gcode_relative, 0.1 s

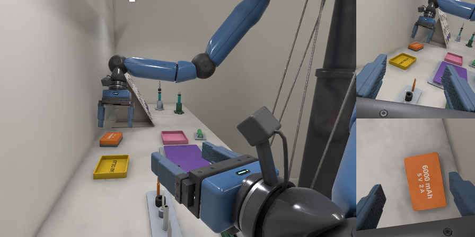R 619 -281 68, 12 35 -93, 94 -33 0, 94. L 559 214 143, 21 -98 0, -98 -21 0, 82. Base. Camera 680 489 277, -35 -91 -24, -93 36 3

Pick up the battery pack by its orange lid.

T1 G91 G1 X0.7 Y5.1 Z-4.7
